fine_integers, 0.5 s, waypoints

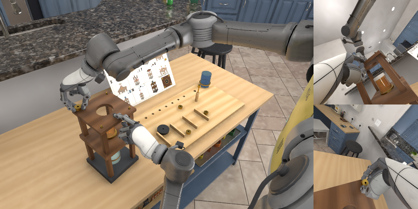R 726 127 321, 0 0 -100, 79 62 0, 14, tips 16 37 133, 26 67 135, 6 67 134, -11 43 65. L 569 91 251, 87 6 -49, -49 -4 -87, 0, tips 27 -85 102, 31 -119 131, 5 -44 70, -11 -40 63. Base. Camera 186 463 836, 42 -64 -65, -83 -56 2
72620,12749,32136,13736,28247,4,1364,1643,3701,13300,2593,6704,13473,565,6665,13436,-1065,4349,6489,56946,9064,25062,-16241,15086,-8926,0,2720,-8508,10163,3133,-11870,13064,540,-4354,7002,-1075,-4026,6334,0,0,0

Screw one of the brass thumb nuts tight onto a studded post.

72838,12950,32360,25750,17982,11,22,1626,4167,13184,2544,6496,13441,662,6426,13385,-1066,4459,6187,57001,9119,24587,-16362,15178,-8709,0,2752,-8522,10195,2942,-9883,13500,553,-4336,6882,-1079,-4032,6371,-4,-24,5
